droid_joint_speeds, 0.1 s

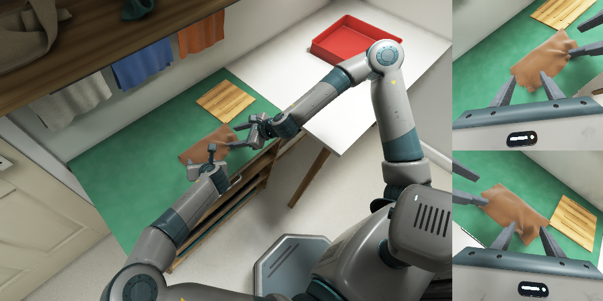R joints 128 26 -122 122 63 -51 77, 649 -45 71, 65 24 -72, 48 -86 15, 67. L joints 129 38 -125 124 63 -49 67, 652 128 71, 65 -23 -72, -48 -86 -15, 67. Torso joints 457. Base. Camera 245 365 903, 39 -35 -85, -67 -74 0

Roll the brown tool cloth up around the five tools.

[0.08, -0.11, -0.10, -0.48, 1.07, 0.35, -1.45, 0.44, -0.05, -0.11, 0.10, -0.48, 1.02, 0.09, -1.52, 0.43, -0.004, 0.000, 0.000, 0.00]
